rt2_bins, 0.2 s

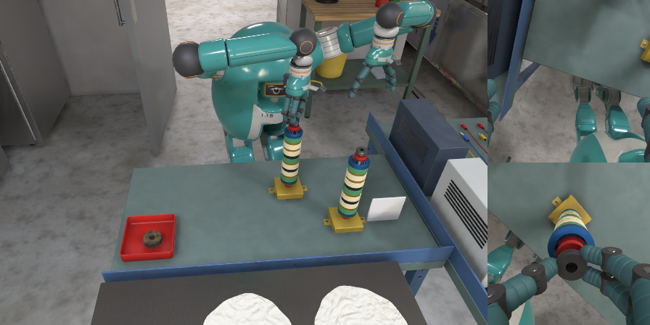R 412 -70 298, -1 0 -100, 59 -81 0, 19, tips 0 -18 145, 12 18 146, -12 19 146. L 380 216 323, 0 0 -100, 2 -100 0, 126, tips 0 75 145, 12 -74 146, -12 -74 146. Base. Camera 1254 -534 913, -73 26 -64, 34 94 -1

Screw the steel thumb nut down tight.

0 129 128 128 127 126 40 246 128 128 128 128 128 128 128 128 128 128 128 128 128 128 128 0 128 128 128 128 128 128 128 128 128 128 128 128
